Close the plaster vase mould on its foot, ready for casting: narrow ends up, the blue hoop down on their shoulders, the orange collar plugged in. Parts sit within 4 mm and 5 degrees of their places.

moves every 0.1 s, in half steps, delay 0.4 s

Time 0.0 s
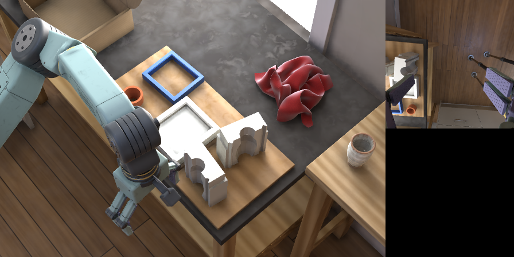C559 R478766371502600498430500429120e426735440

hold
R502498502500498500500
R503496505498496500500
R506502511498490498500
R511514520497480495500
R518524531495472493500
R523528538493468491500
R525530540494466489500
R523530538494464489500
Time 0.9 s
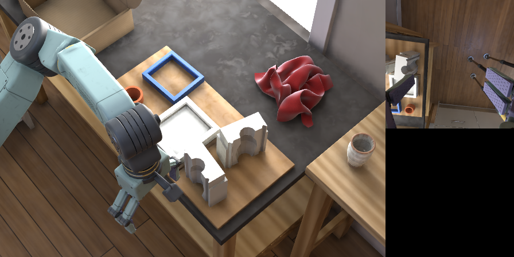C559 R479766372503600497434500425120e425735441

R523530540494464487500e475524531
R523530540496466487500e487538531
R525530540498466488500e490536527
R525530540498464488500
R523530540498464488500
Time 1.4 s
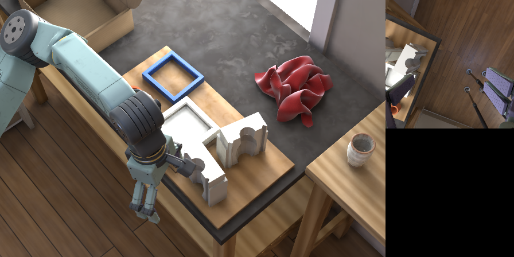C559 R485774382514599494460500408120e418738448

R523530540500464488500
R525530540500466488500
R525530540500466488500
R523532540502464488500
R522532542504464488500e495514507
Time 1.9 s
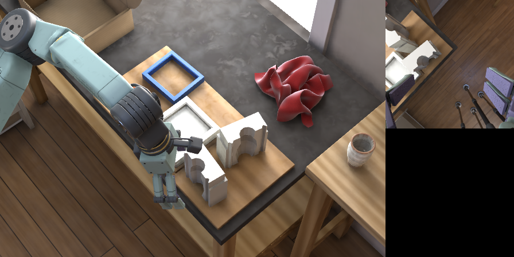C559 R491782393526596498492500400120e414745455

R523530540504466488500e505532511
R523530540504466488500e507530509
R523528538504466488500e504510503
R521526537506468489500e504502499
R516520529505474491500
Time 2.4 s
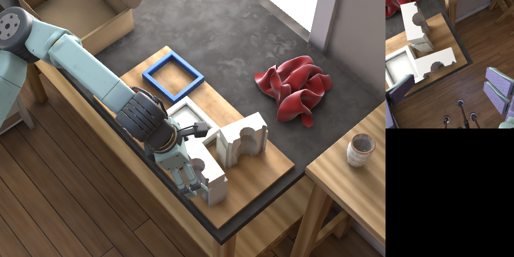C559 R498790404535593509525500403120e410746458

R511516520503482494500
R506508511503492496500
hold
hold
R502512502500498500500
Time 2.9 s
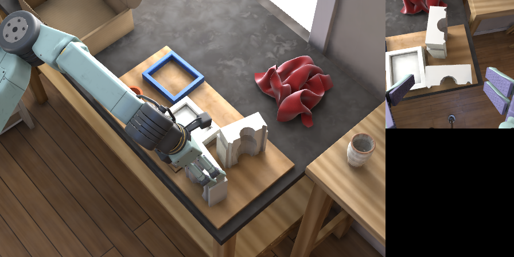C559 R503797412539589523551500414120e412750458

R506526503
R509540505
R511544506
R509538505
R508528503500500500500
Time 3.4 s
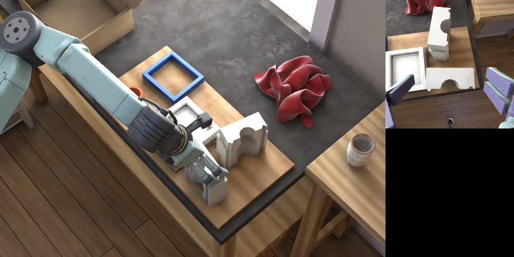C559 R504799414539589525553500415120e412751458

R504514503
hold
hold
R500500500500500500469
hold
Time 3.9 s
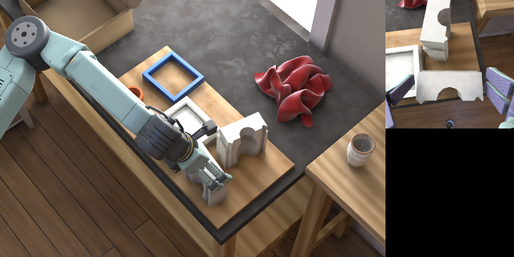C559 R506808415539589525554500416120e414755459

hold
hold
hold
hold
hold
hold
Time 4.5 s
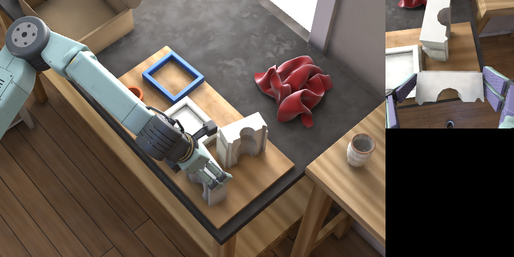C559 R507809415539589525554500416107e414755459

R500498500
R500486500
R500472500500502500500
R500462500500506500500
R498460500500510500500
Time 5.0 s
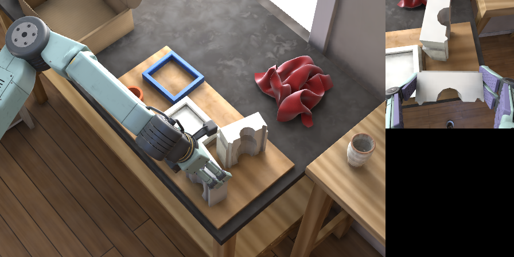C559 R507809415539589525554500416101e414755459

R498460502500518500500
R497462504500524498500
R496462512500530498500
R493466517500534500500
R490474527500536500500
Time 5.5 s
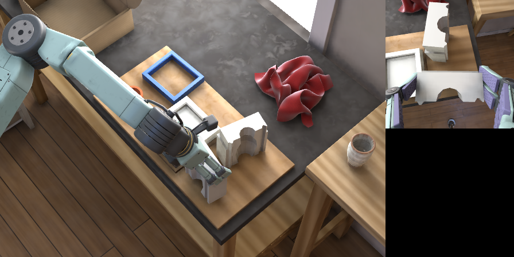C559 R506803415540589523550500413101e413753459

R487482532500538500500
R485486536500538500500
R485488536500536500500
R485490536500536500500
R485490536500536500500
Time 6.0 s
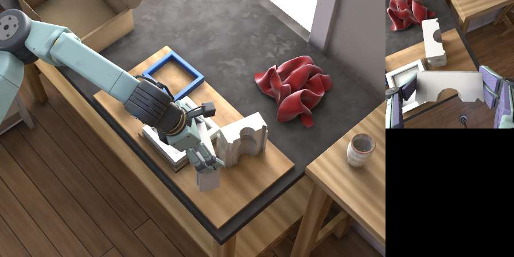C559 R505794419545589511524500403101e404754463

R484490538500538500500
R485488536500538498500
R485488536500538500500
R485490536500536500500
R485492534500536500500
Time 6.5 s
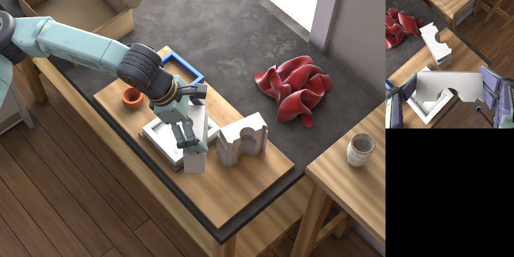C559 R501792429546589495489500401101e394762468

R485494534500538500500
R488500529502538500500
R489510519502536500500
R495520509500534500500
R497524504500530500500
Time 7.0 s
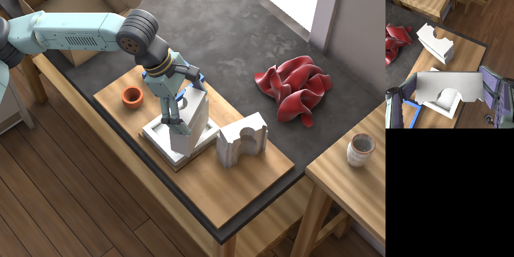C559 R497790438542588479456500410101e390769471

R498522502500524500500
R498514500500516500500
hold
hold
hold
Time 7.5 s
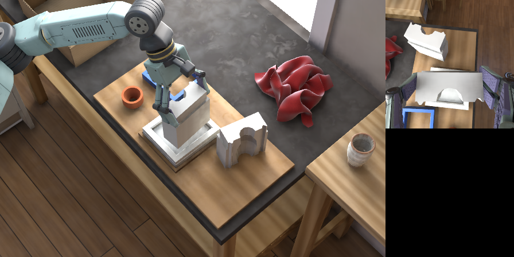C559 R495794443533589467429500430101e392774470

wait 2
R500506502
R500514502
R500518500
R498514500
R498514500
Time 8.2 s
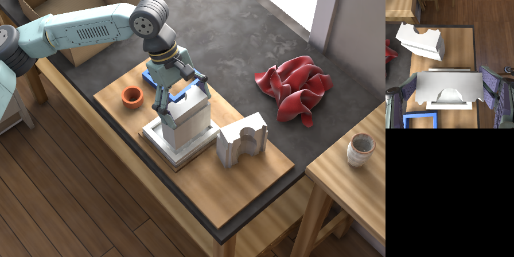C559 R495796443530589465424500435101e393776470

R500514502
R500512502
R500508500
R498502500
R498500500
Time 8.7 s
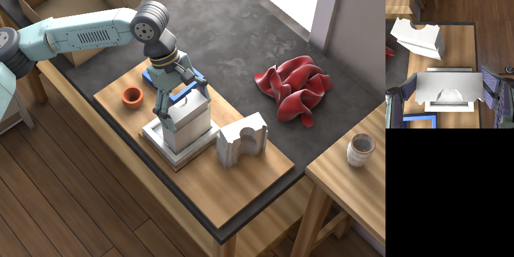C559 R495801443530589465424500435101e392779471

hold
R500500500
R500502500500500500518
hold
R500502500
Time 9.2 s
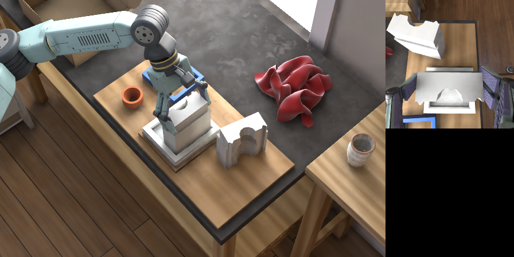C559 R495803443531589465424500435101e392780471

hold
hold
hold
R500498500
R498488502
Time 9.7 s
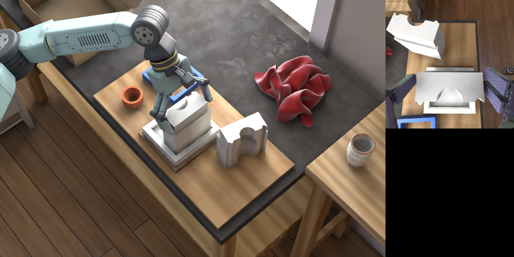C559 R495803443531589465424500435119e392780471

R495474505
R493462509
R495456509
R505464505500502500500
R522474499500506500500
R550488493498512500500
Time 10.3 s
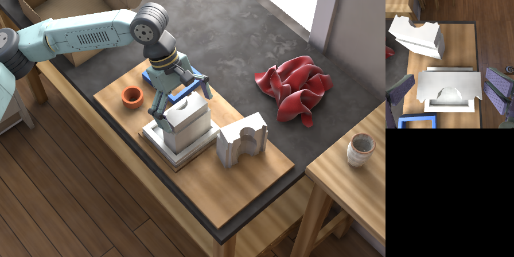C559 R495801444531589465424500435120e392779471

R575492487498516500500
R591498483498516498500
R596502480498518498500
R590512481500518498500
R577520485500518498500
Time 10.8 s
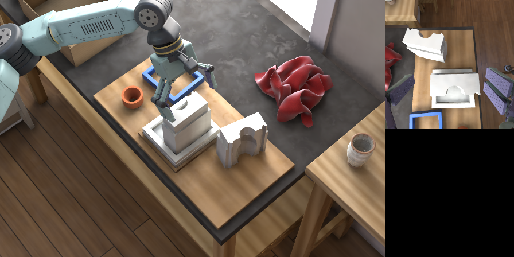C559 R499792444529588463421500438120e398773469

R552526491500514498500
R525526496500508498500
R508518499
hold
R500500500500500498500
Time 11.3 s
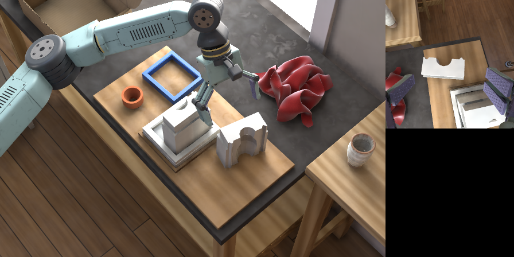C559 R522794440522587457412499453120e424770456

hold
R500502500
R502512498
R503524494
R505534491
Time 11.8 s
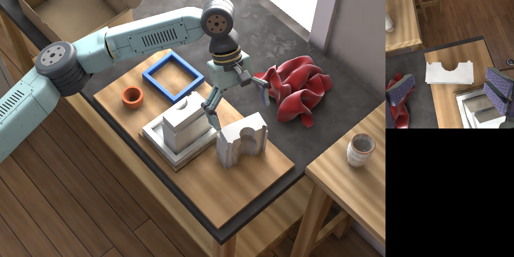C559 R525798439522587456410500456120e427771454

R506542489
R503538490
R503526494
R501512496
R500504498
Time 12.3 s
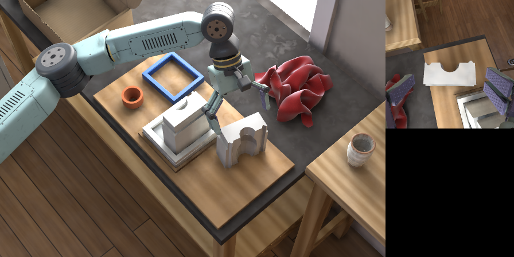C559 R526802438522587456410500456120e426774454

hold
hold
R500500500500500500470
hold
hold
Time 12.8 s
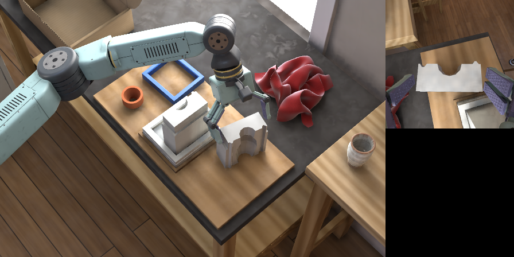C559 R527808436522587456410500456120e426777455

hold
hold
hold
hold
hold
R500492500
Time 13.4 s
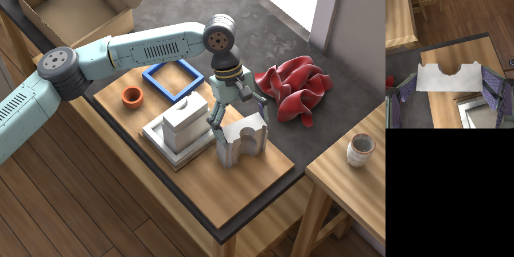C559 R527808436522587456410500456102e426777455

R500478500
R500450500
R500420498500498500500
R500398500500494500500
R500388500500494500500
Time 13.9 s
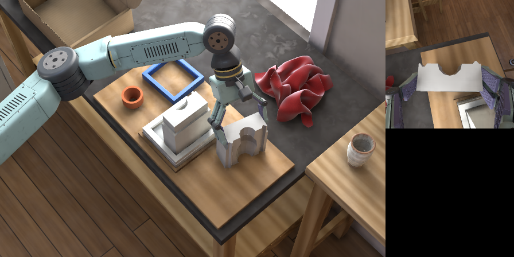C559 R527808436522587456410500456101e426777455

R495384503500494498500
R491390505500494498500
R471400516500492498500
R445418528500492500500
R421448543500492500500
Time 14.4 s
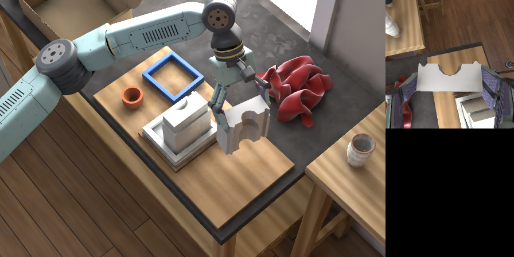C559 R527787437523587456411500454101e429765451

R410476552498492500500e421514557
R401494554500494500500e409524559
R401498554500494500500e408518551
R401498554500494502500e401500540
R399498554498494502500e398500534
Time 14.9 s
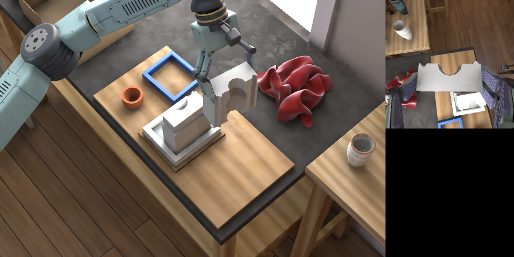C559 R516765442526587458415501448101e422754454

R410512548498494500500e409514529
R426534538500494500500e420532525
R452562521500494502500e437546519
R482586501498494502500e460552514
R504598488498494502500
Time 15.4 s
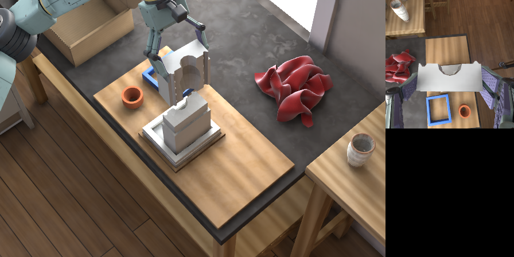C559 R490764456529587460419501442101e396757467

R512594486500494500500
R510578485500496500500
R505552491500496500500
R503526494
R503510496
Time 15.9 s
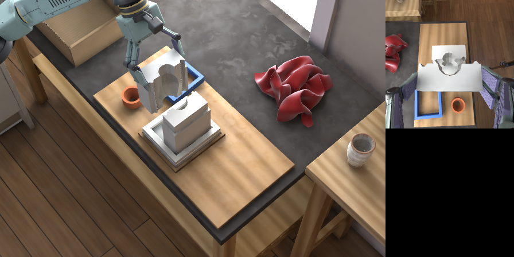C559 R481782460532587462422500437101e381769472

R500498500
hold
hold
hold
R507504491
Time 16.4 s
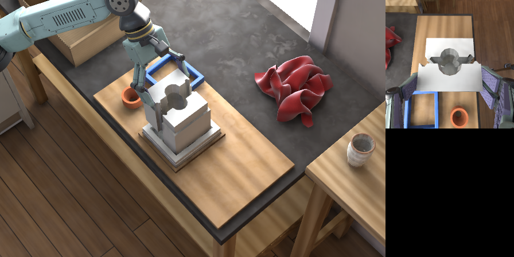C559 R482796458533587463424501435101e379776473

R514510484
R517512482
R512512486
R505514493
R500514498
R500516500
